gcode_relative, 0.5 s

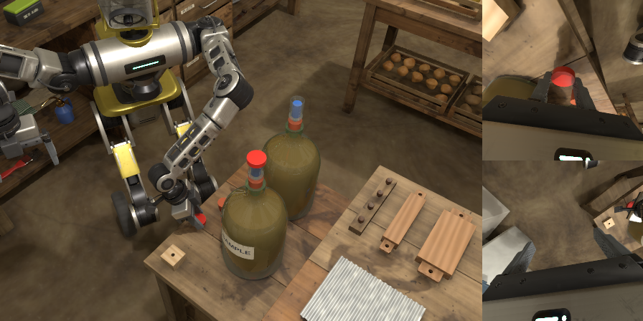R 381 -355 378, 0 0 -100, 0 100 0, 110. L 447 0 41, 14 35 -92, -94 35 -1, 42. Base. Camera 1160 -209 1116, -60 29 -75, 44 90 0

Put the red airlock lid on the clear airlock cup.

T2 G91 G1 X9.1 Y45.2 Z105.5 A2.2 B-0.7 C-13.1 S31.7
